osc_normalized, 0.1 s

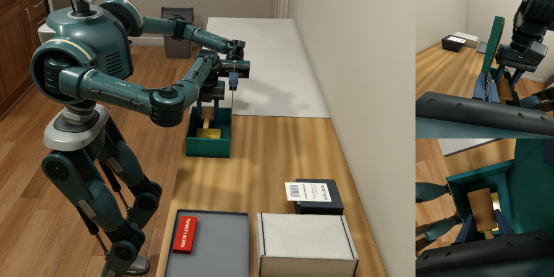R 405 38 961, -1 14 -99, 100 8 0, 43. L 481 119 1030, 8 -96 -26, -100 -9 2, 3. Base. Camera 607 -1213 1673, -13 83 -54, 99 16 0

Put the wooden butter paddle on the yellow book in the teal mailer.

[0.002, 0.013, -0.041, 0.000, 0.000, 0.000, 0.26, 0.000, 0.000, 0.000, 0.000, 0.000, 0.000, 0.89, 0.000, 0.000, 0.000]
